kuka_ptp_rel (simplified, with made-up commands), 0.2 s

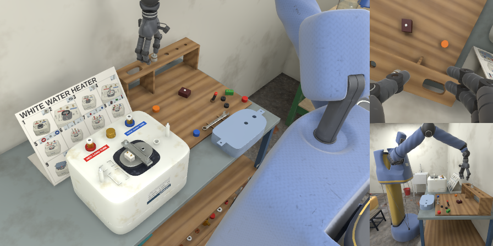R joints 117 26 -130 77 -69 30 26, 925 -266 258, -1 1 -100, -37 93 1, 67, tips 0 -52 177, 15 38 178, -15 37 178. Torso joints 704. Base. Camera -84 528 1113, 50 -52 -70, -67 -74 7

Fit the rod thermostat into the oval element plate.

PTP_REL {A1 -1.01, A2 -1.11, A3 -3.12, A4 -6.55, A5 0.78, A6 3.03, A7 -10.37}
GRIP(51.4)
SET_thumb({thumb_x 0.0, thumb_y 7.2, thumb_z 0.0})
SET_index({index_x 0.0, index_y -0.1, index_z 0.1})
SET_middle({middle_x 0.0, middle_y -0.1, middle_z 0.1})
